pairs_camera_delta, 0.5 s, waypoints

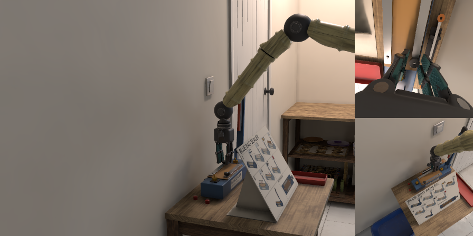R 219 192 2024, 4 98 19, -83 -7 55, 31. Base. Camera 691, -3 -98 -19

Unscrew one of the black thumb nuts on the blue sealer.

position x=+0 y=+1 z=+3 rotation rx=+2.2 ry=+52.7 rz=+10.2 grip=-15
